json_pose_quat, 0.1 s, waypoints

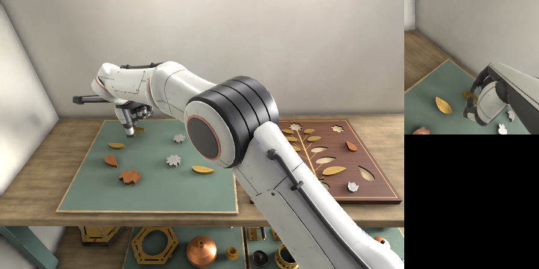R 588 627 42, -1 1 -100, 97 26 -1, 7, tips 24 45 155, 25 84 157, 9 64 90, -15 59 80, -31 59 72. Base. Camera -35 213 605, 74 19 -65, 22 -97 -4
{"arm": {"position": [0.588, 0.627, 0.042], "rotation": [0.006, -0.609, -0.793, 0.000], "gripper": 0.007, "thumb": [0.024, 0.045, 0.155], "index": [0.025, 0.084, 0.157], "middle": [0.009, 0.064, 0.090], "ring": [-0.015, 0.059, 0.080], "little": [-0.031, 0.059, 0.072]}, "base": [0.000, 0.000, 0.000]}

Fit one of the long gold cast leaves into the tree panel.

{"arm": {"position": [0.602, 0.597, 0.046], "rotation": [0.002, -0.619, -0.786, 0.001], "gripper": 0.000, "thumb": [0.025, 0.057, 0.150], "index": [0.027, 0.073, 0.152], "ring": [-0.015, 0.061, 0.079], "little": [-0.030, 0.059, 0.073]}}
